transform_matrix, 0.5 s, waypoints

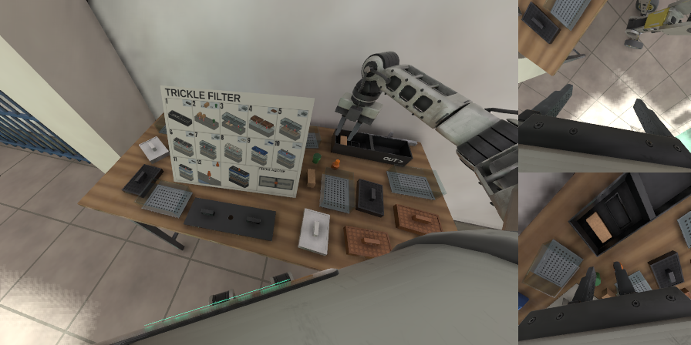R 475 -418 108, -4 4 -100, -80 -61 0, 33. L 259 390 282, 0 0 -100, -100 0 0, 110. Base. Head -15 54. Camera 111 -19 511, 57 -15 -81, -26 -97 0
right matrix: 0.604 -0.796 -0.038 0.475 -0.795 -0.605 0.042 -0.418 -0.057 0.005 -0.998 0.108; gripper: 0.033
left matrix: 0.004 -1.000 0.001 0.259 -1.000 -0.004 0.002 0.390 -0.002 -0.001 -1.000 0.282; gripper: 0.110
base: 0.000 0.000 0.000
head: -0.258 0.945

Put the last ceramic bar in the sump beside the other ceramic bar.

right matrix: 0.064 -0.998 -0.011 0.426 -0.984 -0.065 0.165 -0.340 -0.166 0.001 -0.986 0.116
